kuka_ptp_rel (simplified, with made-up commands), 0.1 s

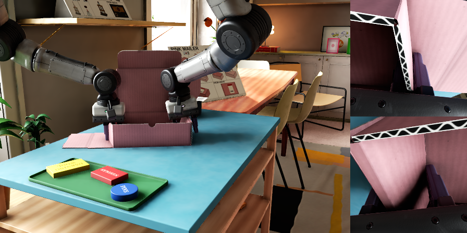R joints 13 36 -57 90 21 -75 33, 350 -261 28, 6 -19 -98, -29 93 -20, 48. L joints 27 10 -90 80 27 -72 96, 279 -28 16, 2 0 -100, -27 96 0, 6. Torso joints 553. Base. Camera -698 -441 341, 95 20 -25, 20 -98 0

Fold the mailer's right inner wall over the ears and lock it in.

R: PTP_REL {A1 -0.06, A2 -0.26, A3 -0.08, A4 -0.35, A5 -0.17, A6 0.21, A7 0.05}
R: GRIP(44.8)
L: PTP_REL {A1 0.06, A2 0.03, A3 0.06, A4 0.15, A5 0.05, A6 -0.17, A7 -0.02}
L: GRIP(0.0)
